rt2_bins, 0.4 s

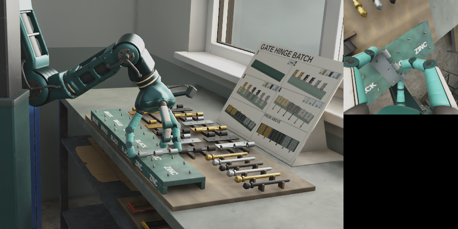R -53 -429 69, -42 -21 -88, -79 56 24, 81, tips 0 -65 152, 8 5 142, -63 36 152. Base. Camera -1248 -491 476, 96 3 -26, 5 -100 5

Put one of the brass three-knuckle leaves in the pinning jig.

0 137 127 148 128 128 128 34 128 126 128 157 145 132 126 129 128 128 128 128
